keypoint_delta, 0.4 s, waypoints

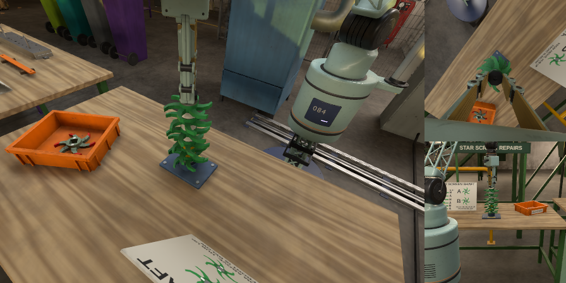R -41 239 451, 0 100 0, 0 0 -100, 42. Base. Camera 1320, 5 68 74, 100 -8 0

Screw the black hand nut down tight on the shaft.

R501499500508501483492501516 B500501501
